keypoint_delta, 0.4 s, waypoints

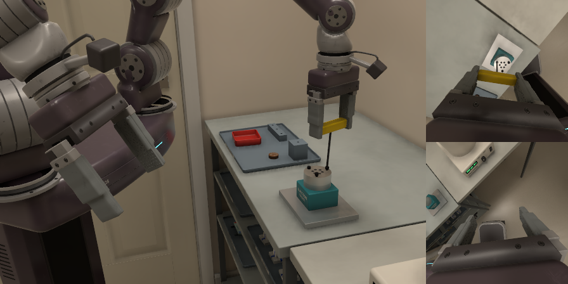R -110 223 433, 48 87 -10, -34 8 -94, 94. L 222 315 809, -1 100 0, -85 -1 -53, 75. Base. Camera 503, -3 38 92, 100 7 0

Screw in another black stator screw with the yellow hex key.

R501500500 L497502499497500567503500431 B500500500
